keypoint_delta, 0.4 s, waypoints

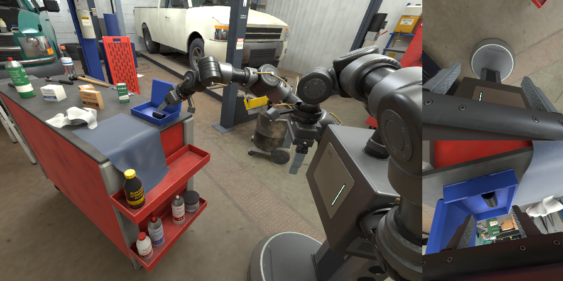R -186 356 806, -66 68 33, -49 -5 -87, 68. L 248 329 437, 0 100 0, 18 0 98, 110. Camera 1368, 3 55 84, 100 -5 0

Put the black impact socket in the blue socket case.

R534441483506501510494500489 L500500500
